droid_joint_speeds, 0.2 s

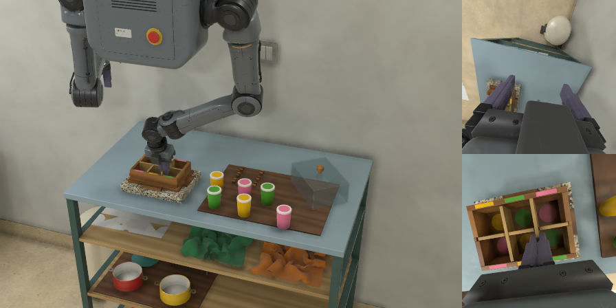R joints 20 5 -102 77 1 -72 -78, 199 76 87, 33 -1 -94, -1 -100 0, 5. L joints -2 3 22 105 14 -105 57, 386 416 277, 1 -1 -100, 100 3 1, 94. Torso joints 772. Base. Camera -1598 -791 1288, 82 28 -50, 32 -95 0

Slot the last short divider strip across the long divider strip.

[-0.01, -0.03, -0.02, -0.11, 0.01, 0.07, 0.01, 1.00, 0.00, 0.00, 0.00, 0.00, 0.00, 0.00, 0.00, 0.00, 0.000, 0.000, 0.000, 0.00]
